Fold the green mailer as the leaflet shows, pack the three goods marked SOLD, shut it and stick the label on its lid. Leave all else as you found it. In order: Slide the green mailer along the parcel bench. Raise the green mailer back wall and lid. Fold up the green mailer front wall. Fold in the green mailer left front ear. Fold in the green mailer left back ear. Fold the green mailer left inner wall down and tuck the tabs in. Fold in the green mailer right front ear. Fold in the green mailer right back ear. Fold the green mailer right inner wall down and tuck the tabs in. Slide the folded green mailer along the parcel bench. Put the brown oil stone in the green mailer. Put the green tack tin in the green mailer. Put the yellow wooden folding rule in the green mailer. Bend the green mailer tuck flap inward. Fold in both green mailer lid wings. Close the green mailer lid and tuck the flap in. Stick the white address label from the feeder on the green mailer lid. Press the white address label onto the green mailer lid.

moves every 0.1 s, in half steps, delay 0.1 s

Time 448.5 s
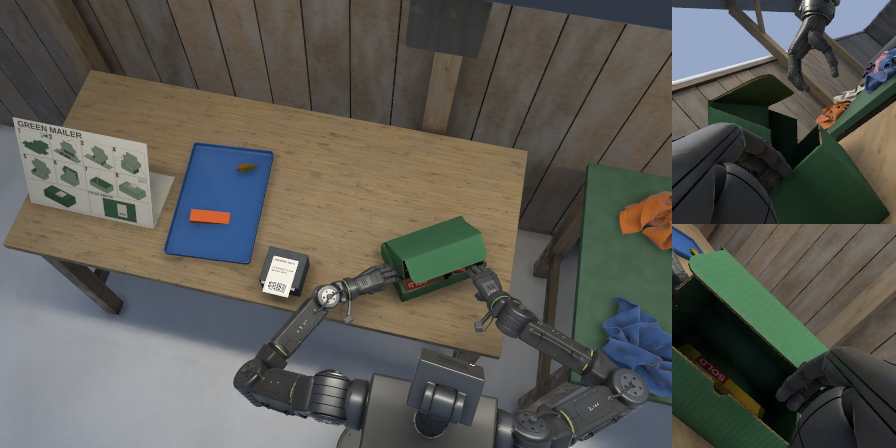C564 R583913403487593534467464587044t512511605i517568606m503568606r489568602l477570592e655881316 L526929410561574528430567475044t512489604i517432605m503432605r489432603l477430592e437909327

R500576530539500513500
R492566536534500512500
R485554541527500510500 Li501501500m502525493
R479540543514500505500
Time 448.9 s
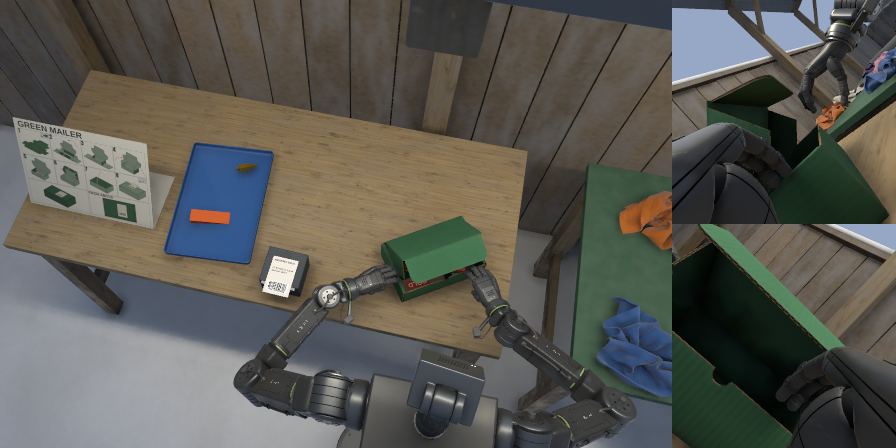C564 R583923409480583553471444577044t512511605i517568606m503568606r489568602l477570592e652894308 L526929410561574528430567475044t512489604i517432605m502432605r489432603l477430592e437909327

R475532541501498502500
R474528536486498495500
R476528528476498491500 Lm501525493
R480532517466498488500
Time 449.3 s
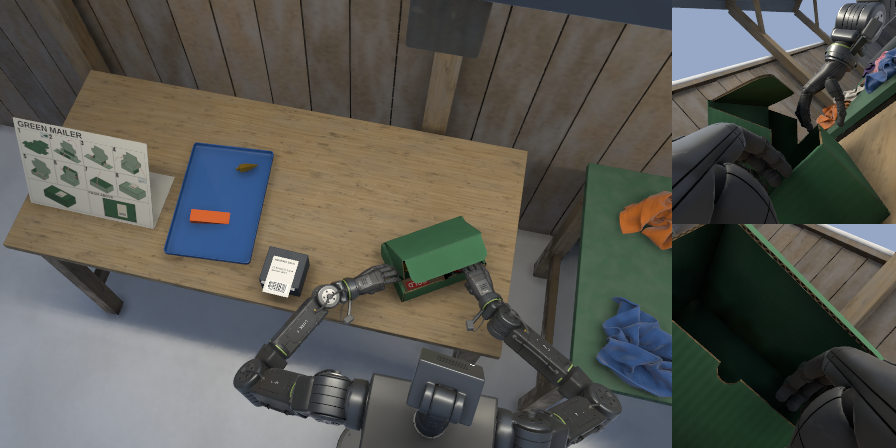C564 R580928416480582553471443577044t512511605i517568606m503568606r489568602l477570592e646900311 L526929411560574529430567475044t512489604i518433605m503432605r489432603l477430592e437909327

R482536509459498485500
R484538499454496484500e471428613 Lm500525493
R484538492453496483500
R482532486455494483500
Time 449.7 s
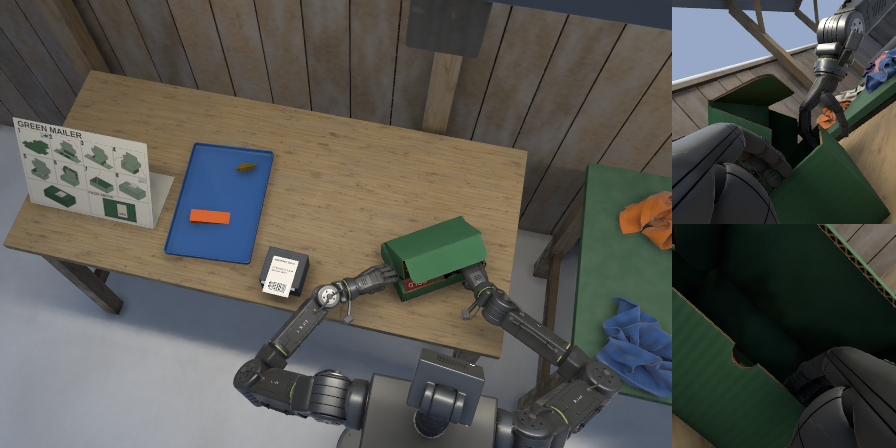C564 R579934419487593533467464587044t512511605i517568606m503568606r489568602l477570592e645893323 L526929411560574528430567475044t512489604i518432605m503432605r489432603l477430592e437909327

R480530483461494487500
R477524482471494491500
R477522482481494494500
R479514481
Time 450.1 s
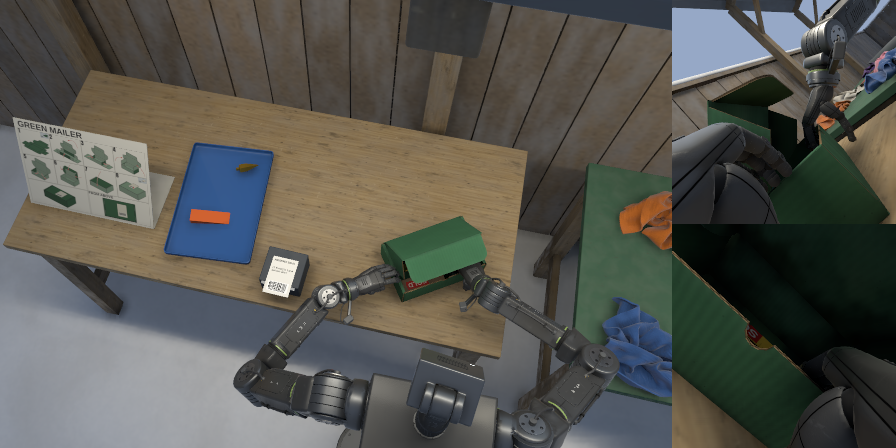C564 R579939419495599514466485593044t512511605i517568606m503568606r489568602l477570592e643885332 L526929410561574528430567475044t512489604i518432605m503432605r489432603l477430592e437909327

R477510479
Li500501500
R475510479497492502500
R471508481i500499500
R471508484
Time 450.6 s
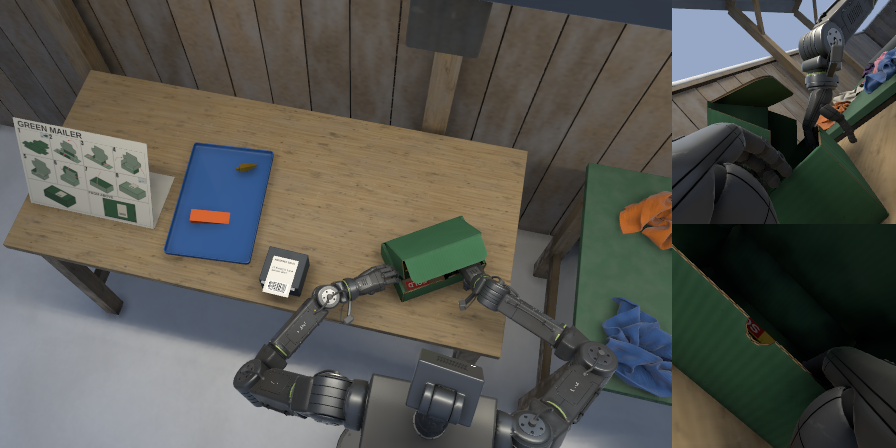C564 R580940419496599513466487593044t512511605i518568606m503568605r489568602l477570592e643884333 L526929410561574529430567475044t512489604i518432605m502432605r489432603l477430592e437909327

R468508486 Lm502524493
R466508490
R464508492i500502500 Li500500501
R463508490
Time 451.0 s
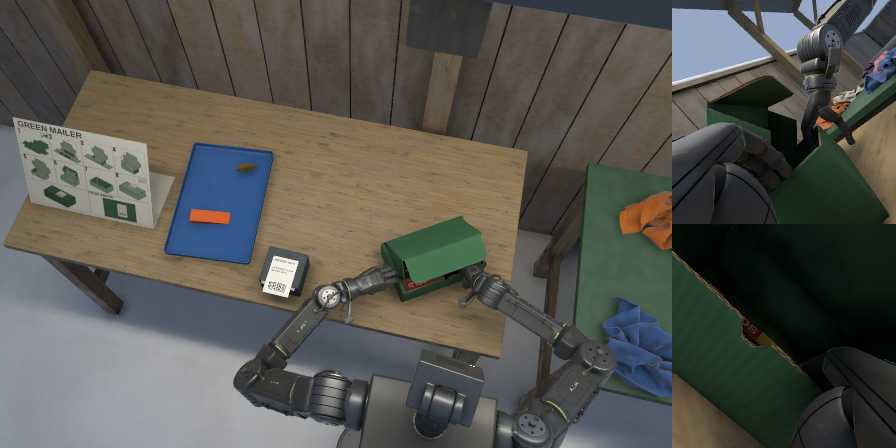C564 R580940420496599512466487593042t512511605i518565605m503566605r489568602l477570592e642884334 L526929410560574529430567475043t512489604i518433605m502433605r489432603l477430592e437909327

R460508490497490502500i500504500
R459506488i499506501m500503501 Lm502523494
R461506484 Li500501500
Ri499507501m500505502
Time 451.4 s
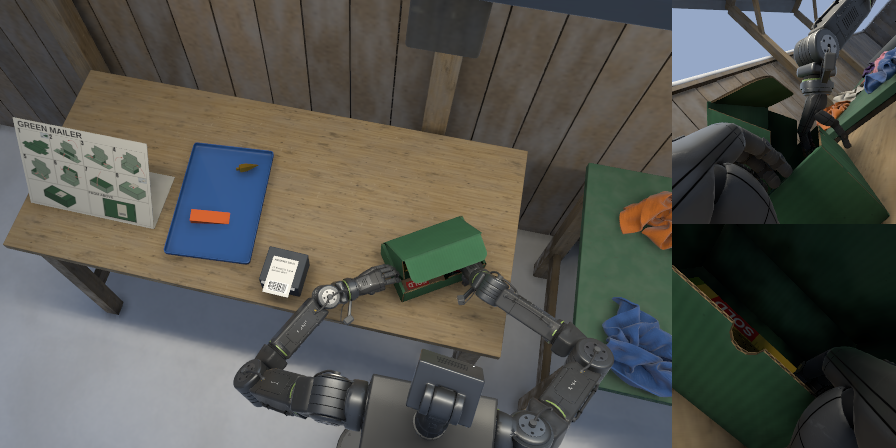C564 R579940423496599512466487593041t512511605i518564604m503565604r489568602l477570592e640884335 L526929410560574529430567475044t512489604i518432606m502433605r489432603l477430592e437909327

Ri500507501 Li500501499m502523493
Rm500505502
hold
Rm500506502
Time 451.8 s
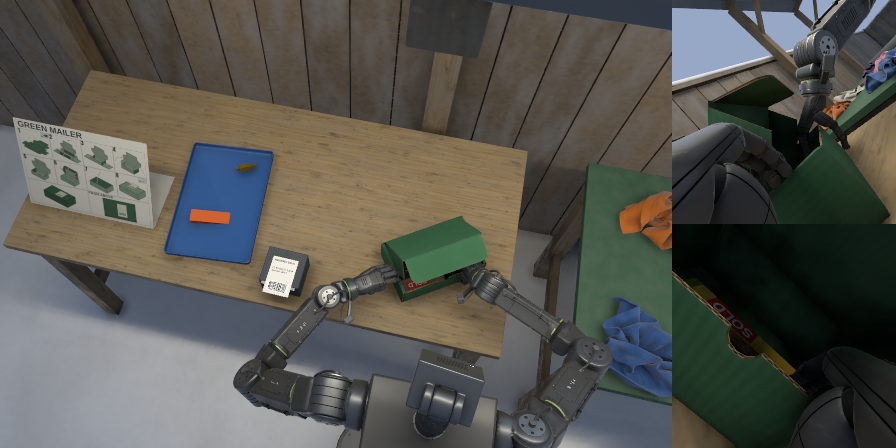C564 R579940424496599512466487593044t512511605i517571606m504565604r489568602l477570592e640884336 L526929410560574529430567475044t512489604i518432605m503433605r489432603l477430592e437909327

R465502473i501500500m500507502
R465494473i501499499
R462486468500490503500i501498499m499508502
R456478463502490503500i500497500
R440474452505492504500m500501500
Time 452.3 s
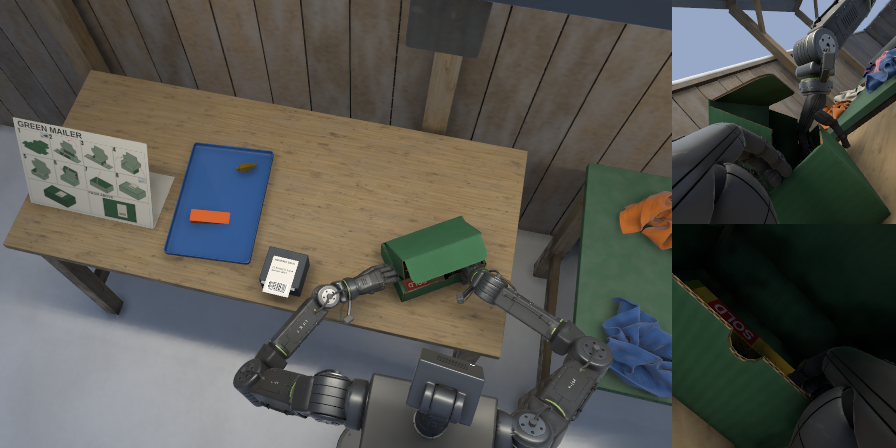C564 R578939423496599512466487593047t512511605i518570605m503572606r489568602l477570592e640884336 L526929411560574529430567474044t512489604i518432605m504432605r489432603l477430592e437909327

R420480442506494505500m500496499
R400490435505496504500m500495499
R393502435501496502500i500499500e440526539
R403512442496496498500
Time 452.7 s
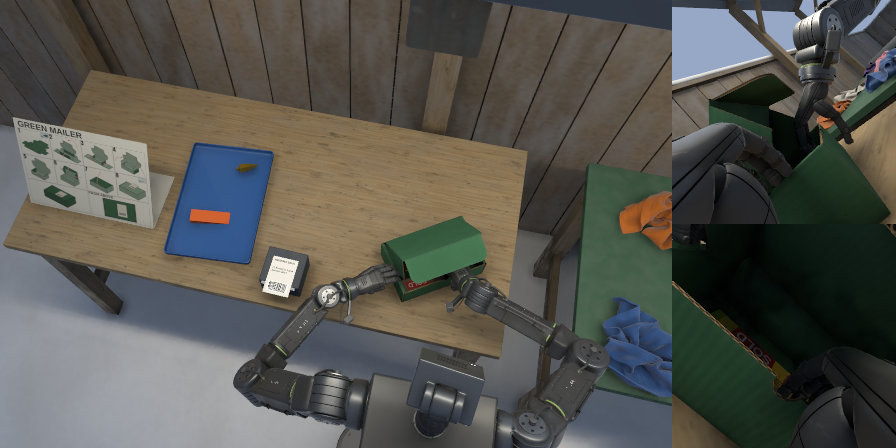C564 R568936417495599516466483593045t512511605i518568606m503569605r489568602l477570592e639887335 L526929411560574529430567474044t512489604i518432605m504432605r489432603l477430592e437909327

R427522454490496497500
R451526467489496495500 Li499502500
R472528479490496497500
R484522485493496498500
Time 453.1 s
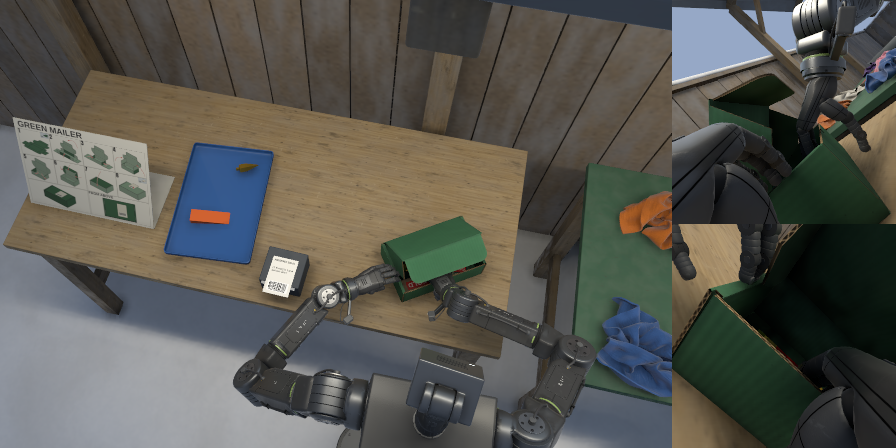C564 R558939411496599512465487593044t512511605i518568606m503568605r489568602l477570592e633890339 L526929411561574529430567475044t512489604i517432605m504432605r489432603l477430592e437909327

R492516489
hold
Ri499501500 Lm501524493
R489514488 Li501502500
R487514489
